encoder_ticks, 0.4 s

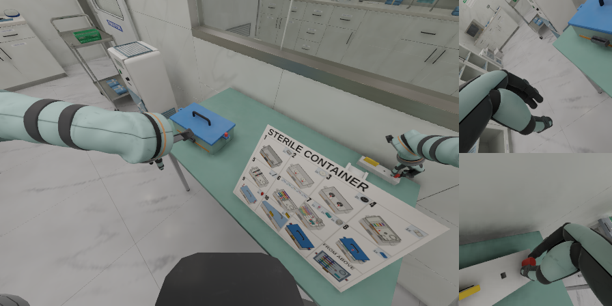R joints 76 70 -121 47 -105 65 -90, 460 -686 35, 0 0 -100, -26 -97 0, 4, tips 13 27 105, 13 51 106, 5 37 60. L joints 95 65 -79 139 129 -142 -163, 386 204 227, 0 0 -100, -64 -76 0, 24, tips 12 -21 105, 18 -57 105, 4 -57 105. Torso joints 241. Base. Head 0 44. Camera 141 -1 580, 62 0 -78, 0 -100 0
2911,2845,674,2579,852,2789,1025,4,13,27,105,13,51,106,5,37,60,3130,2790,1152,3630,3514,431,191,24,12,-21,105,18,-57,105,4,-57,105,241,0,0,2048,2049,2549

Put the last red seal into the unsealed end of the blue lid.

3003,2912,647,2665,808,2841,1012,0,13,33,104,14,46,105,5,37,60,3130,2791,1152,3632,3514,431,192,23,12,-21,105,18,-57,105,4,-57,105,241,0,0,2048,2049,2549
